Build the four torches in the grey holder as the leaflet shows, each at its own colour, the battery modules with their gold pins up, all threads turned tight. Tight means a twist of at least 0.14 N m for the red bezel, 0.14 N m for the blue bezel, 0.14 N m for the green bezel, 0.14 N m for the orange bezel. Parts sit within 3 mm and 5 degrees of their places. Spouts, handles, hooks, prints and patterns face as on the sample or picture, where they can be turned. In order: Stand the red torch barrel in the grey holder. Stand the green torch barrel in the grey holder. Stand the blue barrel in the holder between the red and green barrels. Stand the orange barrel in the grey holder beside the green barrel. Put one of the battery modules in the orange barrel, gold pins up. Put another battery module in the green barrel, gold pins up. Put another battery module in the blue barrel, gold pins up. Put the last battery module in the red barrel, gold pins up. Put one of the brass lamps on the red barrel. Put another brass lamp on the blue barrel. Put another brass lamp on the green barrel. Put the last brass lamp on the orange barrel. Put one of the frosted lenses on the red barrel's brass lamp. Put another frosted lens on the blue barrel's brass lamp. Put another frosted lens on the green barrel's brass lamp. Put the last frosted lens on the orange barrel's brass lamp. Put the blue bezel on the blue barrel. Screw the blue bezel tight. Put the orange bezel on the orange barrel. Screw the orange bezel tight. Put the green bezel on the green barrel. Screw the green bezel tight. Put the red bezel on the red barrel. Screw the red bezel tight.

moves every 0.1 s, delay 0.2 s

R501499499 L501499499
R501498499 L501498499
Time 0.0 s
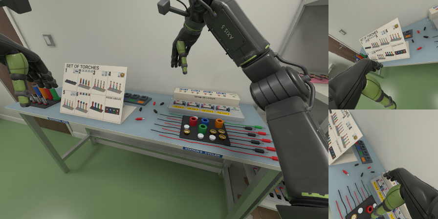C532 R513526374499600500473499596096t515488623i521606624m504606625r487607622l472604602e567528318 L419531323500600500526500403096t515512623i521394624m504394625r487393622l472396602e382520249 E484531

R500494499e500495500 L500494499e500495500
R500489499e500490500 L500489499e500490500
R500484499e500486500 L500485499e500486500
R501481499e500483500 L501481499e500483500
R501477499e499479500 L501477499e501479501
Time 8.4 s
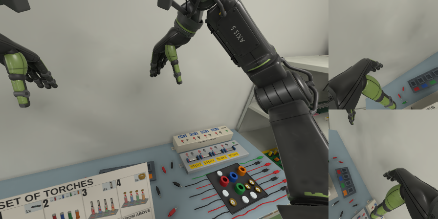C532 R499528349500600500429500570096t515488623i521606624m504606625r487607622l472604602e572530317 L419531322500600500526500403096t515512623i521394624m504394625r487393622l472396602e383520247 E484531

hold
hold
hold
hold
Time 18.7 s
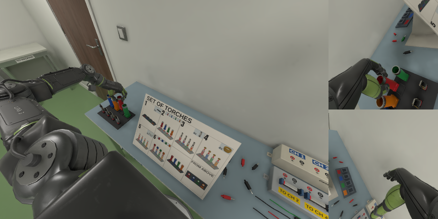C547 R596522302500600500514500599096t515488623i521606624m504606625r487607622l472604602e614525226 L432624389500600500406500467020t516469623i524437625m506431625r490458556l478458551e393557313 E538547

L556489496501521500500t501482494i499506498m500512495
L557490485501521500500t501480493i499507498m500513495
L555491477500521500500
L554492473500521499500t501479493
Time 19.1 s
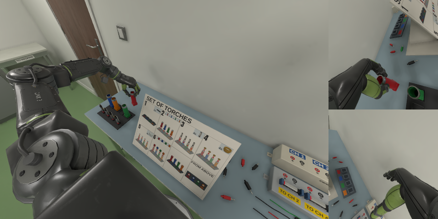C547 R596523302500600500514500599096t515488623i521606624m504606625r487607622l472604602e614525225 L453619392501600501400501495020t515469623i523437625m506431625r490457556l478458551e404552325 E538547

L554492474500522499500i499507498
L554493475500524499500
L555493477500525499500t501481493
L556494478500525499500
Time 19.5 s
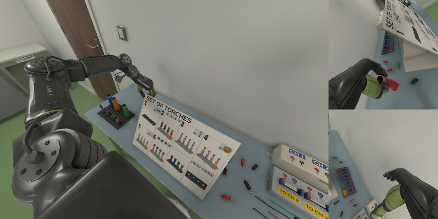C547 R596522302500600500514500599096t515488623i521606624m504606625r487607622l472604602e614525225 L477616382501600501404501528019t515468623i524437625m506431625r490457556l478458551e413550333 E538547

L556495478500525499500e548493521
L556498478500525499500
L556499479501524499500t501482494i499506499
L556502479500524499500
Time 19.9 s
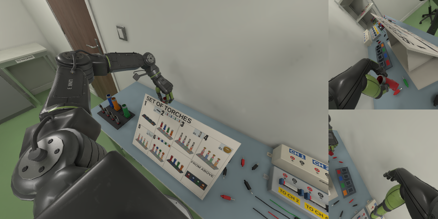C547 R596522302500600500514500599096t515488623i521606624m504606625r487607622l472604602e614525225 L502614372503600500422502563019t516468624i524437625m506431625r490457556l478458551e430548342 E538547

L555503481500523499500e566507508
L553506483500522499500t501483494i499505498m500512495e567507501
Re500501501 L547507485501521499500t501484494e565511495
L533509488501516499500t500485495m500511496e550512494
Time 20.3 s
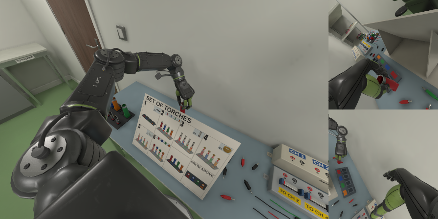C547 R596522302500600500514500599096t515488623i521606624m504606625r487607622l472604602e613525225 L526615364504600499450503587019t516469624i524437625m506431625r490457556l478458551e456550347 E538547

L518508493500509499500t500484495
L506505497t501481493i499506498m500513495
Lt501480493
hold
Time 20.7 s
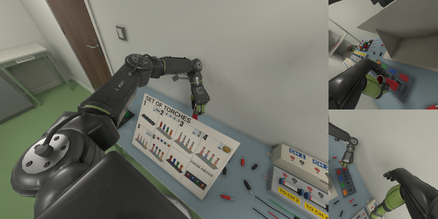C547 R596522302500600500514500599096t515488623i521606624m504606625r487607622l472604602e612525226 L541620359505600498472503596020t516469624i524437625m506432625r490457556l478458551e476554345 E538547

L499499499
hold
hold
hold
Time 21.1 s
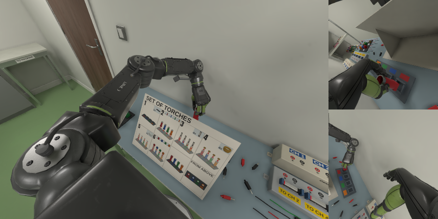C547 R596522302500600500514500599096t515488623i521606624m504606625r487607622l472604602e613525225 L542620359505600498473503596019t516469623i524437625m506432625r490457556l478458551e477554345 E538547

L498499499
hold
hold
hold
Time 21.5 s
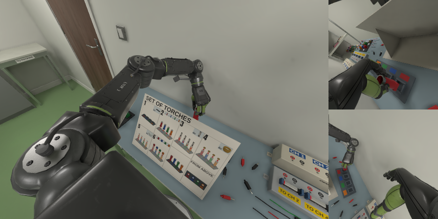C547 R596522302500600500514500599096t515488623i521606624m504606625r487607622l472604602e613525225 L542620359505600498472503596019t516469623i524437625m506432625r490457556l478458551e477554345 E538547

L498502497501500501500
L497505496
L497506496501500501500
L498506497
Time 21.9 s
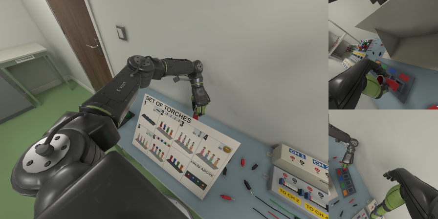C547 R596522302500600500514500599096t515488623i521606624m504606625r487607622l472604602e613525225 L541621359504600499473502596019t516469623i524437625m506432625r490457556l478458551e477554345 E538547

L498506498
L499506498
L500506499m500514494
L500506499
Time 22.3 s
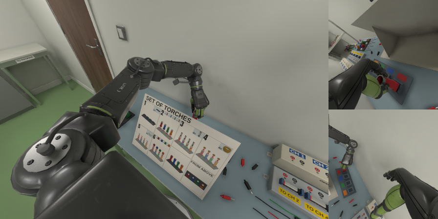C547 R596522302500600500514500599096t515488623i521606624m504606625r487607622l472604602e613525225 L541625358503600499473502596019t516469623i524437625m506432625r490457556l478458551e476556345 E538547

L499507499
L499507498
L499506498
L499504499
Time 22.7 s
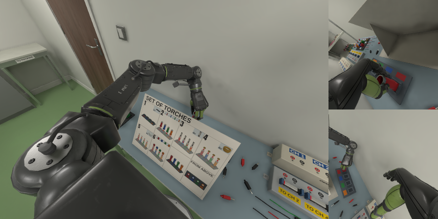C547 R596522302500600500514500599096t515488623i521606624m504606625r487607622l472604602e613525225 L541628358503600499472502596019t516469623i524437625m506432625r490457556l478458551e477558344 E538547

L499502499
hold
Lt501479492i498505499
hold
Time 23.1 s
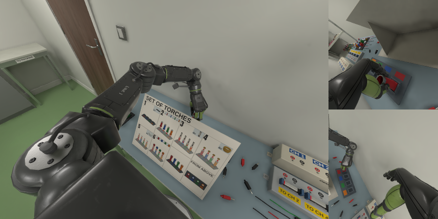C547 R596522302500600500514500599096t515488623i521606624m504606625r487607622l472604602e613525225 L541630358503600499472502596019t516469623i524437625m506432625r490457556l478458551e477559344 E538547

hold
hold
Lt501481493
L499498499
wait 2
L499498498500499500500t500490497i500503499m500507497
Lt499500500i500501500m500501500
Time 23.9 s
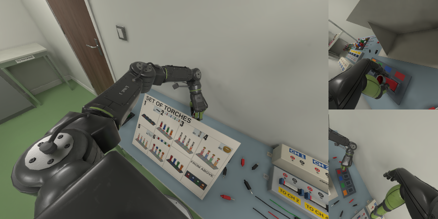C547 R596522302500600500514500599096t515488623i521606624m504606625r487607622l472604602e613525225 L541630358503600499473502596019t516468623i523436625m506431625r490457556l478458551e477559344 E538547

Lt500502500i500498500m500498500
L499497499t500504500i499495500m500496500
L499488499t500510500i500489500m500491500r500501502l500501501
L498479499t500511500r500502506l501503503e499487501
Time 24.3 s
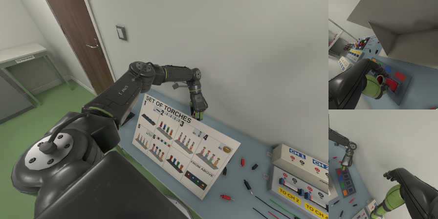C547 R596522302500600500514500599096t515488623i521606624m504606625r487607622l472604602e613525225 L541630358503600499472502596023t516471624i524436625m506430625r490457556l478458551e477559344 E538547

L493475501t500507500m500499500r500501505l500501504
L485475505501498501500l500501503
L469481512500495501500t500501501r500500502l500499504
L454487518500493500500r500500502
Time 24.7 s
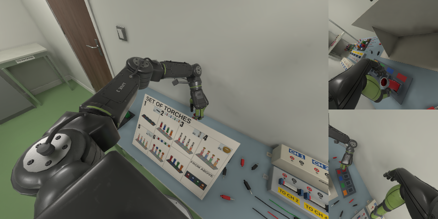C547 R596523302500600500514500599096t515488623i521606624m504606625r487607622l472604602e613525225 L540623358503600499472501596042t516481624i524425625m506422625r490459560l478460554e474555345 E538547

L446492522500493500500r500500502e459493502
L444495523500493501500r500500502l500500501e463496500
L444497523499492501500r500500502e466499498
L446498523500492501500r500500502e469502497
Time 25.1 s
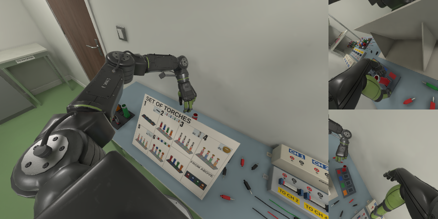C547 R596523302500600500514500599096t515488623i521606624m504606625r487607622l472604602e613525225 L522617366503600500463501593042t515482625i524425625m506425625r490459563l478459558e458550347 E538547

L446498525500492501500l501501501e474503496
L446498525500493501500r500501501e480503496
L445499523500493501500e483502496
L444499518500493501500l500501501
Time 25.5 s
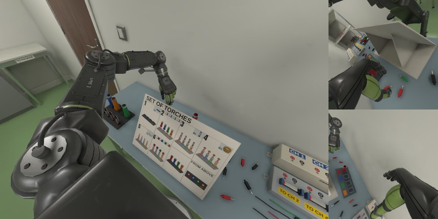C547 R596522302500600500514500599096t515488623i521606624m504606625r487607622l472604602e613525225 L498617377502600500452501588042t515482625i524425625m506425625r490459565l478460558e443551346 E538547

L443500508
L441502498
L442503488500501501500
L443504482500502501500
